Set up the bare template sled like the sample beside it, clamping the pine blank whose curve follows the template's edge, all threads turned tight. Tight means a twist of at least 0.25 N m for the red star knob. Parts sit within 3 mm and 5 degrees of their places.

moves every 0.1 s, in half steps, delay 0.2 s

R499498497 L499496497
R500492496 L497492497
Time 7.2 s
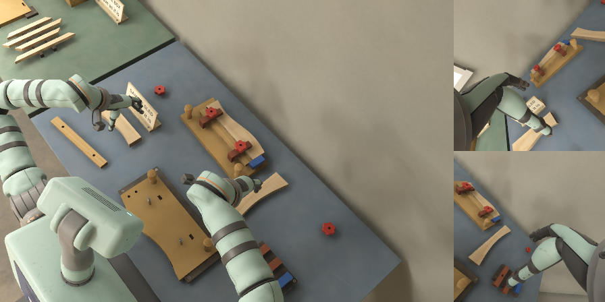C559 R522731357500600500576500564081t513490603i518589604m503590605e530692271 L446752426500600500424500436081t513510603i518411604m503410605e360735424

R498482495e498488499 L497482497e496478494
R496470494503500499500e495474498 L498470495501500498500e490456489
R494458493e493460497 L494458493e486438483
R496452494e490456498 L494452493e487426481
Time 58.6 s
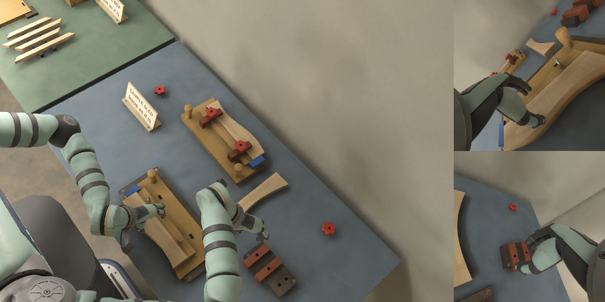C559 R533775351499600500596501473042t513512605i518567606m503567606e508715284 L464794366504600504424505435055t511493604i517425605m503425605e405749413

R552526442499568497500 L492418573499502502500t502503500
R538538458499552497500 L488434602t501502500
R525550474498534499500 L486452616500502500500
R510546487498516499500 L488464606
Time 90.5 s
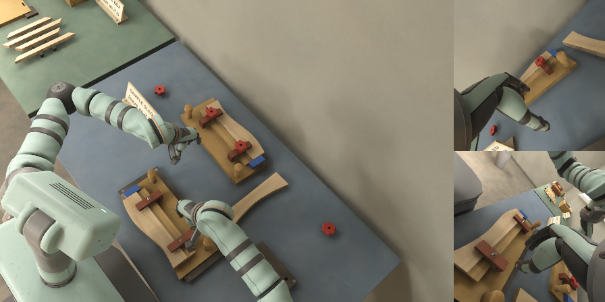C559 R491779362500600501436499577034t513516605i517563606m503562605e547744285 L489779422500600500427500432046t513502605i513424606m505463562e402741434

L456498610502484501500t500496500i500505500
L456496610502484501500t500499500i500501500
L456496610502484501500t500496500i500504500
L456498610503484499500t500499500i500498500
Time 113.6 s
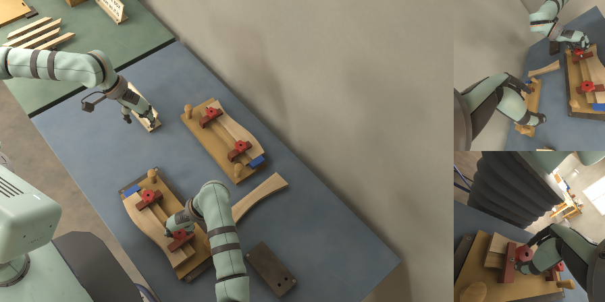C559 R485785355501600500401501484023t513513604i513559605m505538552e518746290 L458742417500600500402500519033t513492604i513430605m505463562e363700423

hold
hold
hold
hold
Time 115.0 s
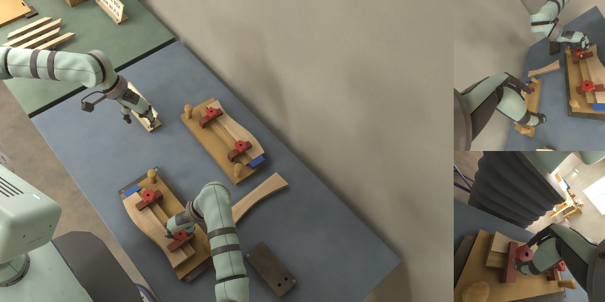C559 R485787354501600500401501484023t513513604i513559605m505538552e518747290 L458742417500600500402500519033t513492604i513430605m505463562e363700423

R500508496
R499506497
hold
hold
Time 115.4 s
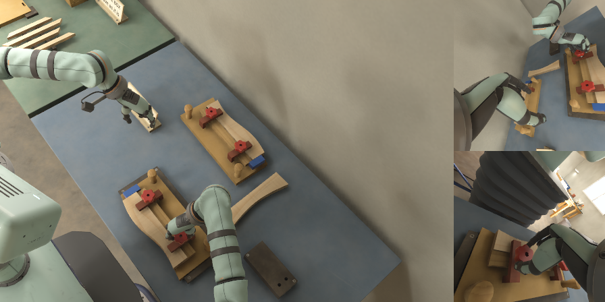C559 R485789354501600500401501484023t513514604i513560605m505538552e517748289 L458742417500600500402500519033t513492604i513430605m505463562e363700423

hold
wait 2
R501502498
R501504498
R499504497
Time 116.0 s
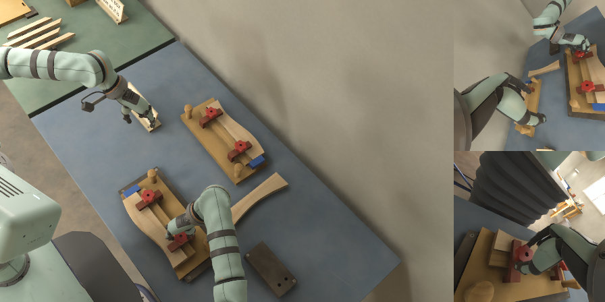C559 R485789354501600500401501484023t513513604i513560605m505538552e517748289 L458742417500600500402500519033t513492604i513430605m505463562e363700423

R499504497
hold
hold
L501514483500486500500t500502500i500497500
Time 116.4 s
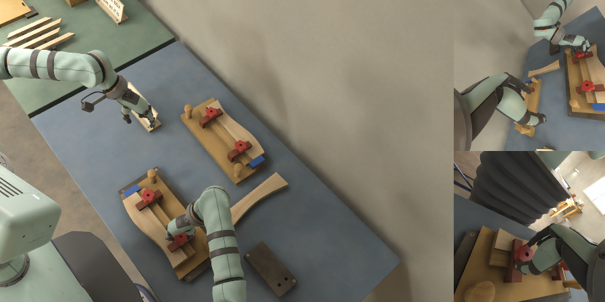C559 R485791354501600500401501484023t514514604i513559605m505538552e516749289 L458742417500600500402500519033t513492604i513430605m505463562e363700423

L502534466499472502500
L504554447499460502500
L505570434500448500500
L506574431500442500500
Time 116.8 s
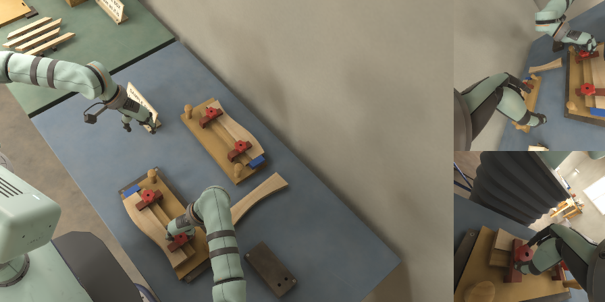C559 R485791354501600500401501484023t514514604i513559605m505538552e516749289 L458750411499600500400499500036t513494604i513427605m505463562e364703423

L507574429500440500500
L506574431501440498500e565614487
L507572433501442498500
L506564441501452498500
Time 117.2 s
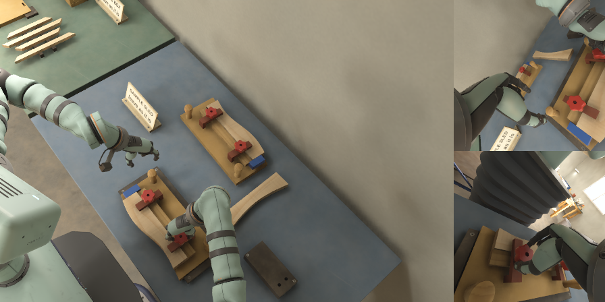C559 R485791354501600500401501484022t514514604i513559605m505538552e516749289 L460768396499600499410499457036t513494604i513427605m505463562e374723423

L504554456503464499500
L503544473502478501500
L501534487500490500500
L498522495500496500500
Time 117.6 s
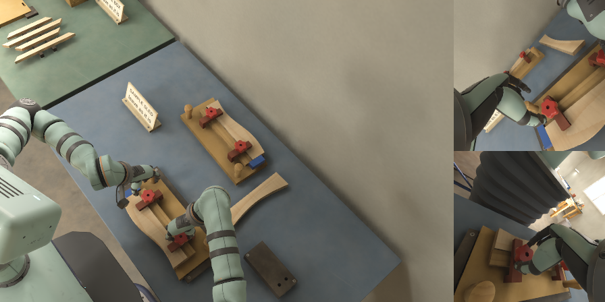C559 R485791354501600500401501484022t514514604i513559605m505538552e516749289 L461779386500600500425500434036t513494604i513427605m505463562e383739417

L499510497
hold
L498500499
hold
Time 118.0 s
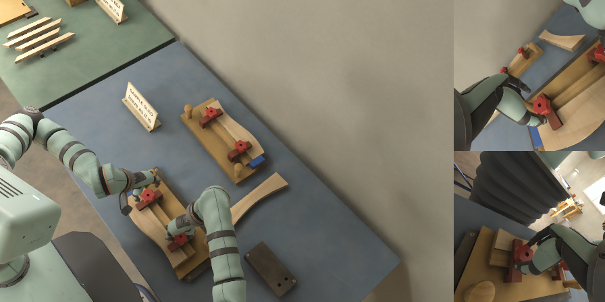C559 R485791354501600500401501484022t514514604i513559605m505538552e516749289 L461784386500600500427500432036t513494604i513427605m505463562e383743414

L501498498
hold
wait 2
L498504499t500495500i500505500
L498512499
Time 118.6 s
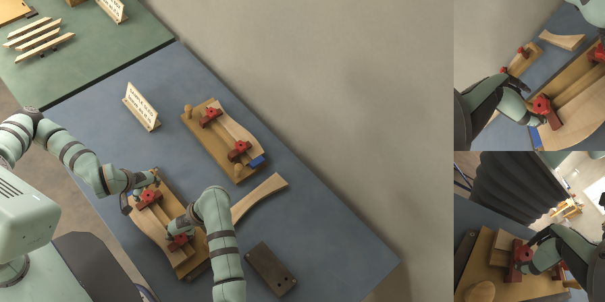C559 R485791354501600500401501484022t514514604i513559605m505538552e516749289 L461784386500600500427500432036t513494604i513427605m505463562e383743414

L499514497t500498500i500502500
L499514497t500493500i500506500m500500499
L499514497t500499500i500502500m500500501
L500512500t500493499i500507499m500500499
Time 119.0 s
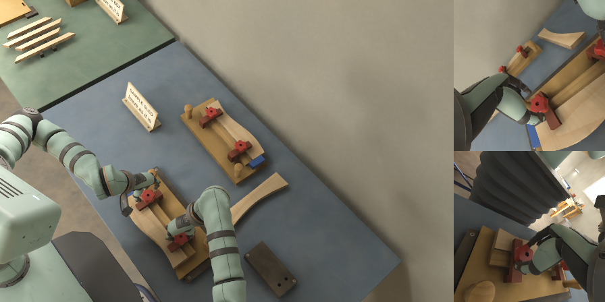C559 R485791354501600500401501484022t514514604i513559605m505538552e516749289 L461787386500600500427500432030t513490604i513431605m505463562e383744414

L501508498t499501500i499498500m500500501
L499506497
Lt500503500
Lt500502500i500499500
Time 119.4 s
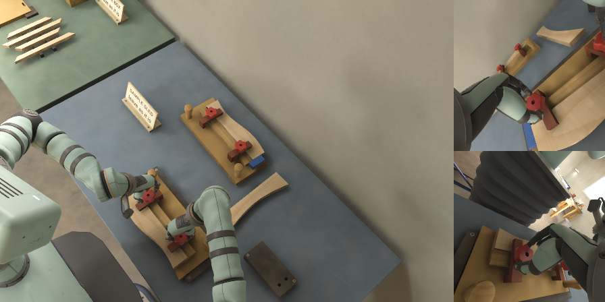C559 R485791354501600500401501484022t514514604i513559605m505538552e516749289 L461790386500600500427500432024t513486604i513435605m505463562e382745413

hold
hold
R501500498500514500500t502520496i502480494 L500498500500502500500t500495500i500505500
R501500498500530500500 L500498500500504500500
R501500498500548500500t502521496i502479494 L501496498500506500500t500495500i500505500
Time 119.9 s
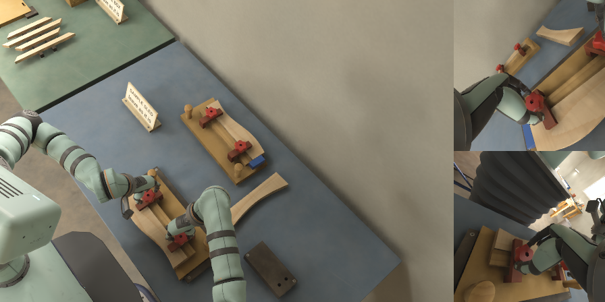C559 R485791354501600500401501486022t514514604i513559605m505538552e516749288 L461791386500600500427500432028t513489604i513433605m505463563e382745413

R503500497500566500500e491532446 L501496498500506500500t500501500
R503500497500584500500 L499496497500510500500t500493499i501508499m500500499
R503500497500598500500 L499496497500520500500t501485497i502515497m500500497
R503500497500602500500e465544430 L501498498500538500500t501482497i502518496e489456526
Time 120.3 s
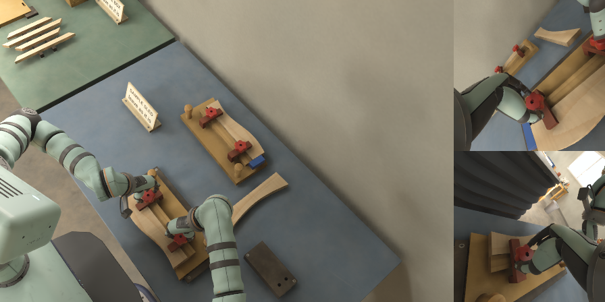C559 R485791354501600500402501519022t514515604i513560605m505538552e516753281 L461791386500600500424500435024t513486605i512436605m505463563e381744414

R503500497500602500500 L502498496500558500500t500490499i501511498m500500497
R503500497500604500500t501518496i503478493e441546450 L501496498500580500500t500493499i501509499m500500497
R503500497503604499500 L500498496500598500500
R503500497501604498500 L498498495497606501500t500490498i502511498m500500497
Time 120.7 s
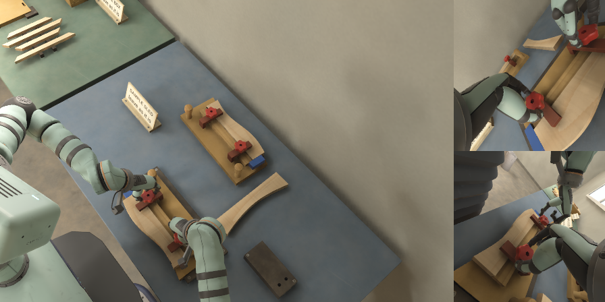C559 R485791355500600499449501586021t514515604i512561605m505538552e506764265 L461791386500600500406500466022t513484604i512437605m505463559e378731421

R504500495501600498500e393550499 L498498495497604501500t500488498i502514497
R504500495501586498500e409536508 L501498498498586499500t501487497i503517496m500500498e568402525
R502500495501570498500e453516512 L501496498498568499500t501485497i503519496m500500498
R502500495501562498500e480504515 L502496501500560500500t501483496i503520495m500500498
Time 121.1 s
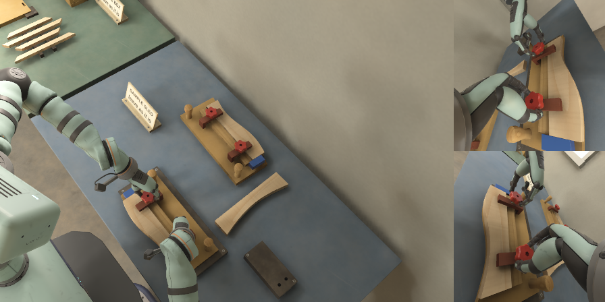C559 R486791355499600499513501599022t514515604i512560605m505538552e490772263 L460791385499600500406499534021t512483604i512436605m505463556e382715426

R502500495500570500500e468504528 L502498501502570501500i503521495m500500498e529504499
R502500495500586500500 L499498497502590501500t499483496i503522494m500499498
R500500496499588497500t498519496e407508549 L497496497497604501500
R500500496499574497500e443498545 L497496497497608501500
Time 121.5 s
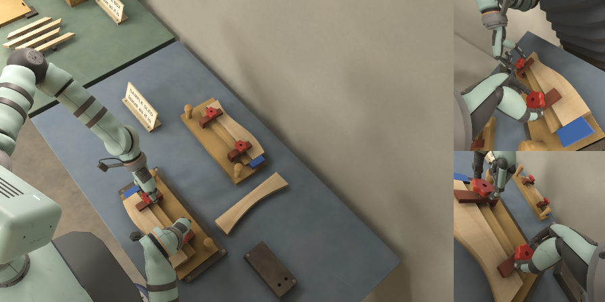C559 R486791355499600500561501579022t515515605i512561605m505538552e482775268 L461791386500600501435499576020t515483604i513436605m505463554e394704428

R502498496498550499500e475494533 L499496497500610500500i502521495
R502498495500524500500 L499496497502610501500
L497496497502608501500
L497496497502608501500t502487498i503519496
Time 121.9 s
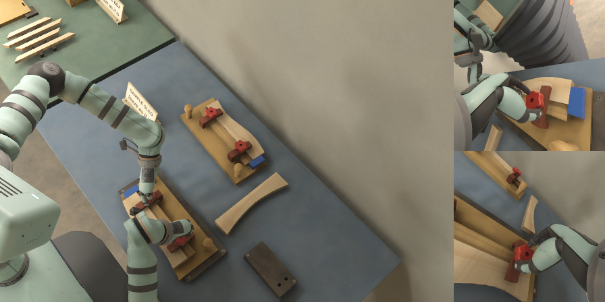C559 R486791355499600500593501537022t514514605i512560605m505538552e468775277 L461791386501600499509501600020t512482604i513436605m505462553e405711425

L499496497502606501500t502494499i503513498e577496468
L499498497502606501500t501495499i502510498
L499498497502606501500t501494499
L501496498502606501500t501492499i501511498
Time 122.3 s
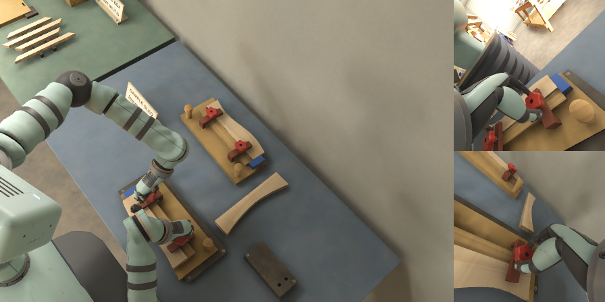C559 R486791355499600500594500534022t514514605i512560605m505538552e467775277 L461791386500600499579500562021t512483604i512436605m505462553e422712419

Rt498520495 L501496498502594501500t501489498i501512498
L499498497500574500500t501488498
L499498497501548498500i502513498
L499496497501520498500t501487498
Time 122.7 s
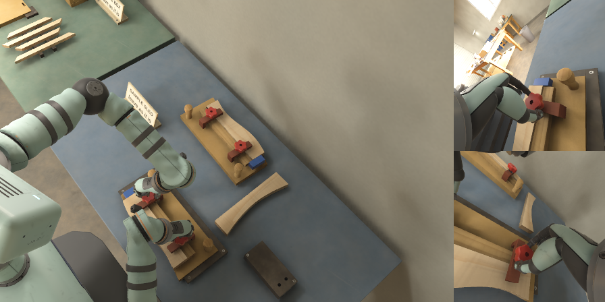C559 R486791355499600500594500534022t514514605i512560605m505538552e467775277 L461791386500600500599500488022t512484604i512438605m505462553e431712414

L499496497502504501500
Lt501486497i502513497
Lt501484497i502515497
R499498497
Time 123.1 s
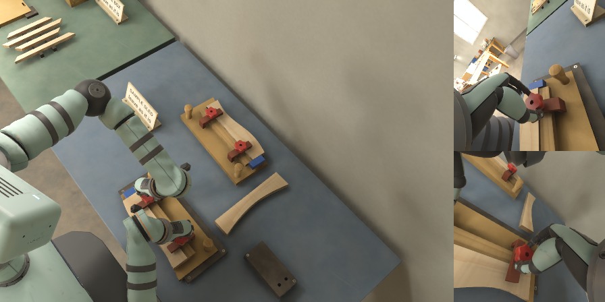C559 R486791355499600500594500534022t514514604i512560605m505538552e467775277 L461791386500600500594500466022t513485604i512438605m505462553e432712413

hold
hold
hold
R499498497
hold
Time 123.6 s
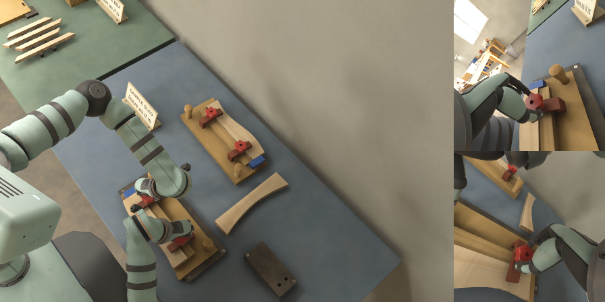C559 R486791355500600500594500534022t513514604i512560605m505538552e467775277 L461791386500600500594500467022t513484604i512438605m505462553e433712413

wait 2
R500498496500498500500t499514497i503484496 L501498498500498500500t501489498i502511498
R501498494500496500500t500504499i501495499e520500494 L501498498500496500500t500497500i500503500
R501500494500490500500t500499500i500501500e532500492 L499496497500490500500t500501500i500499500
R502500495500482500500t500499500i499501500e540500489 L499498497500482500500t500502500i500499500
R502498496500464500500t499498500i499501500 L501498498500464500500i500498500
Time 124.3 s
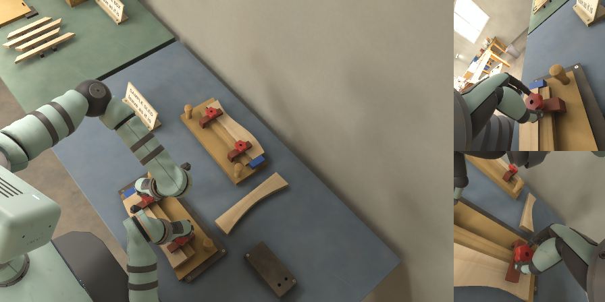C559 R486791355500600500593500536023t514514604i513561605m505538552e469775277 L461791386500600500595500469023t512485605i513437606m505462553e433712413

R499498497500442500500t499498500i500502500e593488467 L499498497500440500500t501502500i500498500
R499498497500418500500t499496500i500504500e621472457 L499498497500416500500t501503500i500497500
R501496498500400500500t499497500i500503500 L499496497500398500500i500497500m500500501
R499496497501392503500t499500500i500503500m500499503 L499496497500390500500t500501500m500501504
